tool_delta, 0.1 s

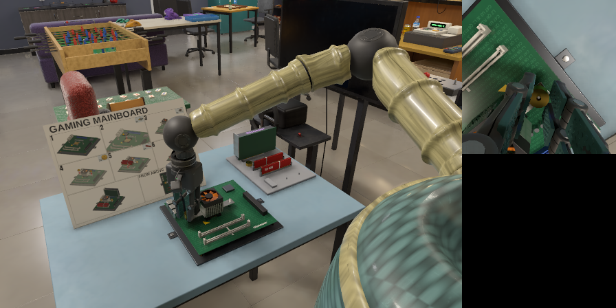R -125 585 726, 0 100 0, -90 0 44, 21. Base. Camera 651, -1 49 87, 100 1 0

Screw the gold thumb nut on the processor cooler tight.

R501500500501500503515 B500500500
